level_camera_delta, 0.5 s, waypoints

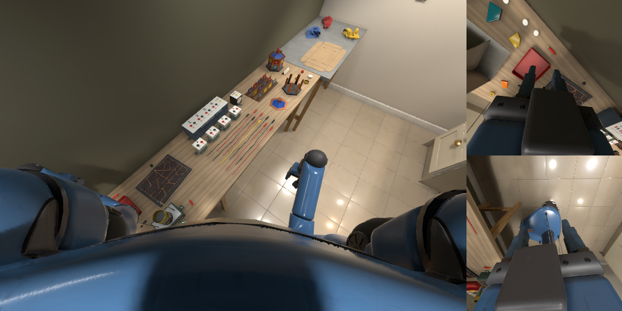R 309 741 270, 0 100 0, 88 0 -47, 69. L -676 687 190, -10 99 2, 10 -1 99, 35. Base. Camera 910, 0 87 48, 100 0 0

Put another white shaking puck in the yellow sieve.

R500500500 L460602452499491501500 B500500500
